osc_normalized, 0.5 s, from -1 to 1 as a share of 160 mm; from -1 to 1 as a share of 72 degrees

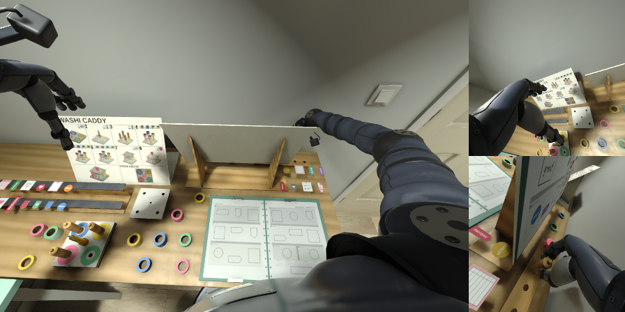R 547 -396 72, 0 1 -100, 34 94 0, 16, tips 16 32 124, 24 63 126, 5 62 125, -10 40 61, -21 40 55. L 474 173 496, 0 0 -100, -100 0 0, 96, tips 15 12 123, 21 -106 124, 4 -106 125, -13 -107 122, -28 -104 102. Base. Head -20 52. Camera 121 -26 729, 58 -21 -79, -34 -94 0

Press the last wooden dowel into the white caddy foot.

[-0.006, 0.003, 0.267, 0.000, 0.000, 0.000, 0.98, 0.000, 0.012, -0.005, 0.000, -0.008, -0.007, 0.002, -0.007, -0.005, 0.000, 0.003, -0.008, -0.005, 0.007, -0.017, 0.000, 0.000, 0.000, 0.000, 0.000, 0.000, -1.00, 0.000, 0.000, 0.000, 0.000, 0.000, 0.000, 0.000, 0.000, 0.000, 0.000, 0.000, 0.000, 0.000, 0.000, 0.000, 0.000, 0.000, 0.000, 0.000, 0.000]
